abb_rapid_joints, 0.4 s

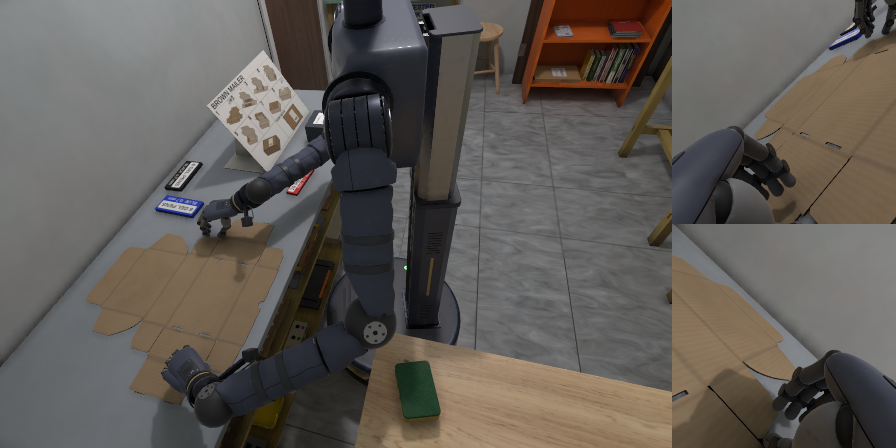R joints 12 6 -46 87 -37 -49 60, 544 6 782, 42 3 -91, 90 8 42, 20, tips 14 30 124, 21 65 125, 4 65 125, -13 65 122, -27 67 109. L joints -4 36 14 74 99 -59 -84, 480 419 787, 33 -26 -91, -70 57 -42, 29, tips 11 -20 125, 21 -65 126, 4 -64 125, -12 -66 122, -28 -68 109. Torso joints 745. Base. Camera 55 734 1583, 10 -67 -73, -99 -2 -12
T_ROB_R: MoveAbsJ [11.8,5.6,-46.3,87.4,-37.1,-49.1,59.6], vmax, fine, tool0;
T_ROB_R: g_MoveTo 19.6;
T_ROB_R: Set_thumb [14.5,30.2,124.3];
T_ROB_R: Set_index [21.1,64.6,125.2];
T_ROB_R: Set_middle [3.8,64.9,125.4];
T_ROB_R: Set_ring [-12.7,65.4,121.8];
T_ROB_R: Set_little [-27.3,67.0,108.9];
T_ROB_L: MoveAbsJ [-3.8,36.3,13.6,74.0,99.0,-58.9,-83.5], vmax, fine, tool0;
T_ROB_L: g_MoveTo 29.4;
T_ROB_L: Set_thumb [11.4,-20.2,125.4];
T_ROB_L: Set_index [20.9,-64.9,125.5];
T_ROB_L: Set_middle [4.1,-64.3,125.5];
T_ROB_L: Set_ring [-12.4,-65.6,121.7];
T_ROB_L: Set_little [-27.6,-67.6,109.1];
Set_torso [745.3];
Set_base [0.0,0.0,0.0];

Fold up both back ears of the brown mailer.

T_ROB_R: MoveAbsJ [13.2,11.2,-46.7,89.1,-29.6,-43.9,55.9], vmax, fine, tool0;
T_ROB_R: g_MoveTo 23.8;
T_ROB_R: Set_thumb [15.5,26.6,125.2];
T_ROB_R: Set_index [21.1,64.8,125.2];
T_ROB_R: Set_middle [3.8,65.1,125.4];
T_ROB_R: Set_ring [-12.7,65.5,121.9];
T_ROB_R: Set_little [-27.2,66.9,108.9];
T_ROB_L: MoveAbsJ [-10.0,33.6,14.7,81.8,97.0,-54.1,-79.7], vmax, fine, tool0;
T_ROB_L: g_MoveTo 24.9;
T_ROB_L: Set_thumb [16.8,-25.3,124.9];
T_ROB_L: Set_index [20.9,-64.5,125.6];
T_ROB_L: Set_middle [4.1,-64.6,125.5];
T_ROB_L: Set_little [-27.5,-67.7,109.1];
Set_base [0.1,0.0,-0.1];
